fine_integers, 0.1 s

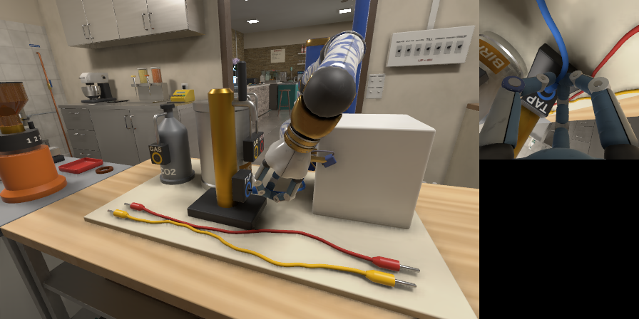R 634 -2 870, -21 -44 -87, 97 3 -25, 4, tips 0 -14 144, 8 3 142, 0 7 139. Base. Camera 1065 135 1114, -85 -40 -34, -42 91 -4
63386,-226,86973,19547,21483,-7327,369,0,-1369,14415,775,315,14190,-19,748,13920,0,0,0

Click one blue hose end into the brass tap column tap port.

63472,-401,86971,19535,21482,-7324,3981,0,2033,11730,-2784,-1592,10254,2692,-1596,10510,2,-9,-4
